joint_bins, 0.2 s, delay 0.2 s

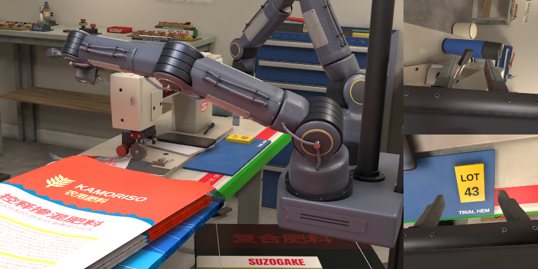R joints -37 34 -62 109 15 47 -27, 416 -296 83, 0 0 -100, -1 -100 0, 85. L joints 11 62 41 38 5 62 9, 730 55 262, 31 -85 -43, 1 -45 89, 44. Torso joints 429. Base. Camera -225 1556 586, 37 -89 -28, -92 -39 2

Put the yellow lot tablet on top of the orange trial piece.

128 128 128 128 128 128 128 198 127 131 128 124 128 129 127 101 128 128 128 128
